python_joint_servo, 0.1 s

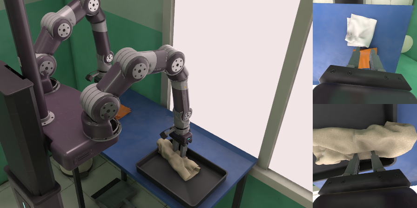R joints 10 51 37 82 0 10 -5, 419 -252 21, 0 0 -100, 10 100 0, 36. L joints 1 40 16 116 -2 17 -9, 348 195 131, -17 1 -99, 16 99 -2, 30. Torso joints 811. Base. Camera -444 -913 1041, 60 56 -58, 69 -72 1
right.servo_j([0.175, 0.882, 0.653, 1.434, 0.002, 0.174, -0.080])
right.gripper.move(0.036)
left.servo_j([0.016, 0.699, 0.279, 2.032, -0.028, 0.298, -0.151])
left.gripper.move(0.030)
torso.move(0.811)
base.move(0.000, 0.000, 0.000)

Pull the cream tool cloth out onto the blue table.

right.servo_j([0.176, 0.887, 0.657, 1.432, 0.016, 0.160, -0.094])
right.gripper.move(0.034)
